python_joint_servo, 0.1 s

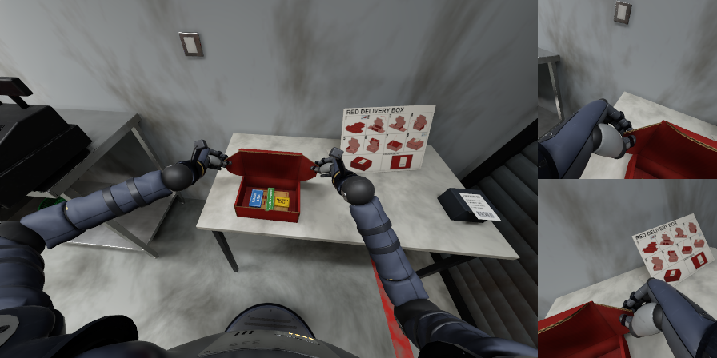R joints 16 19 -20 117 5 -65 84, 593 -131 191, 49 61 -62, 80 -60 5, 0, tips 15 40 123, 20 52 125, 3 54 126, -13 57 121, -28 49 109. L joints 49 58 -66 114 14 -46 125, 604 187 191, 45 -64 -63, -84 -55 -5, 0, tips 16 -39 124, 20 -51 124, 4 -53 125, -13 -51 121, -28 -50 109. Torso joints 737. Base. Camera 128 4 646, 66 4 -75, 6 -100 0
right.servo_j([0.284, 0.336, -0.351, 2.043, 0.093, -1.140, 1.459])
right.gripper.move(0.000)
right.move_thumb(0.015, 0.040, 0.123)
right.move_index(0.020, 0.052, 0.125)
right.move_middle(0.003, 0.054, 0.126)
right.move_ring(-0.013, 0.057, 0.121)
right.move_little(-0.028, 0.049, 0.109)
left.servo_j([0.848, 1.008, -1.144, 1.986, 0.250, -0.807, 2.183])
left.gripper.move(0.000)
left.move_thumb(0.016, -0.039, 0.124)
left.move_index(0.020, -0.051, 0.124)
left.move_middle(0.004, -0.053, 0.125)
left.move_ring(-0.013, -0.051, 0.121)
left.move_little(-0.028, -0.050, 0.109)
torso.move(0.737)
base.move(0.000, 0.000, 0.000)

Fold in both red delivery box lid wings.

right.servo_j([0.253, 0.226, -0.433, 2.081, -0.197, -1.258, 1.627])
right.move_thumb(0.017, 0.056, 0.117)
right.move_index(0.020, 0.042, 0.121)
right.move_middle(0.004, 0.046, 0.122)
right.move_ring(-0.013, 0.056, 0.121)
right.move_little(-0.028, 0.050, 0.109)
left.servo_j([0.786, 0.909, -1.116, 2.072, 0.094, -1.097, 2.337])
left.move_thumb(0.017, -0.056, 0.117)
left.move_index(0.020, -0.044, 0.121)
left.move_middle(0.004, -0.046, 0.123)
left.move_ring(-0.012, -0.049, 0.120)
